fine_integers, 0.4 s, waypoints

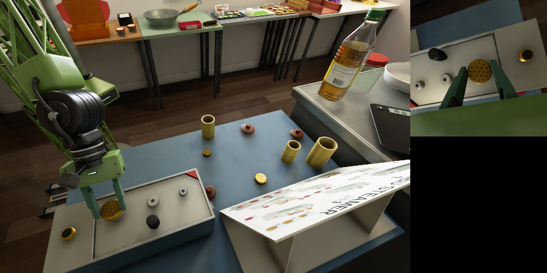R 855 -290 1064, 41 -34 -85, -62 -78 1, 47. Base. Camera 1141 -322 1508, -37 58 -72, 85 53 -1
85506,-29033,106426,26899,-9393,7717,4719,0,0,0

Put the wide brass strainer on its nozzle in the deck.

85553,-28898,106026,26883,-9423,7709,3794,-3,-1,0
